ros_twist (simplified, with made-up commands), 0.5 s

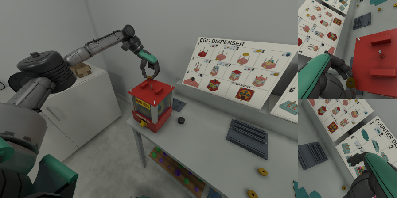R 459 -440 1086, -1 1 -100, 96 26 -1, 96, tips 15 -12 123, 24 106 124, 6 106 126, -10 41 66, -22 39 60. L 606 262 1025, -3 2 -100, -33 95 3, 26, tips 16 -23 125, 23 -63 125, 6 -65 125, -10 -43 56, -22 -42 51. Base. Head 25 34. Camera 134 37 1308, 68 35 -65, 42 -91 -5

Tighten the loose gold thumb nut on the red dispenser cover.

right_twist: {linear: {x: 0.000, y: 0.000, z: 0.000}, angular: {x: 0.00, y: 0.00, z: 0.00}}
right_gripper: {position: 0.096}
right_thumb: {thumb_x: 0.000, thumb_y: 0.000, thumb_z: 0.000}
right_index: {index_x: 0.000, index_y: 0.000, index_z: 0.000}
right_middle: {middle_x: 0.000, middle_y: 0.000, middle_z: 0.000}
right_ring: {ring_x: 0.000, ring_y: 0.000, ring_z: 0.000}
right_little: {little_x: 0.000, little_y: 0.000, little_z: 0.000}
left_twist: {linear: {x: 0.000, y: 0.005, z: 0.002}, angular: {x: 0.05, y: -0.01, z: 1.88}}
left_gripper: {position: 0.023}
left_thumb: {thumb_x: 0.001, thumb_y: -0.002, thumb_z: -0.001}
left_index: {index_x: 0.000, index_y: 0.000, index_z: 0.000}
left_middle: {middle_x: 0.000, middle_y: 0.000, middle_z: 0.000}
left_ring: {ring_x: 0.000, ring_y: 0.000, ring_z: 0.000}
left_little: {little_x: 0.000, little_y: 0.000, little_z: 0.000}
cmd_vel: {linear: {x: 0.000, y: 0.000}, angular: {z: 0.000}}
head: {pan: 0.00, tilt: 0.00}
